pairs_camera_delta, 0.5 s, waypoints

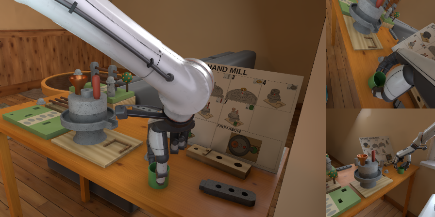R -11 155 631, -5 94 35, -14 -35 93, 49, tips 21 30 177, 34 100 178, 9 101 178, -14 57 88, -30 57 79. Camera 414, 5 -93 -35

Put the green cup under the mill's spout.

position x=+2 y=-27 z=-11 rotation rx=+0.3 ry=+0.6 rz=+0.0 grip=-14 thumb thumb_x=+1 thumb_y=+8 thumb_z=-1 index index_x=-1 index_y=-5 index_z=-1 middle middle_x=+0 middle_y=-4 middle_z=-1 ring ring_x=-1 ring_y=+2 ring_z=-8 little little_x=+0 little_y=+2 little_z=-6
